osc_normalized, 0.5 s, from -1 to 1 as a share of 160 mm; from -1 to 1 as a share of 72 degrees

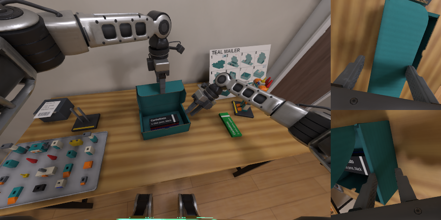R 487 -126 832, -13 58 -80, 19 -78 -59, 32. L 517 21 980, 0 0 -100, -97 -23 0, 72. Base. Head 0 48. Camera 117 0 1262, 67 0 -74, 0 -100 0

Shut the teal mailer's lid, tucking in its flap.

[0.000, 0.000, 0.000, 0.000, 0.000, 0.000, 0.45, -0.055, -0.017, -0.040, 0.018, -0.053, 0.001, 0.25, 0.000, 0.000, 0.000, 0.000, 0.000]
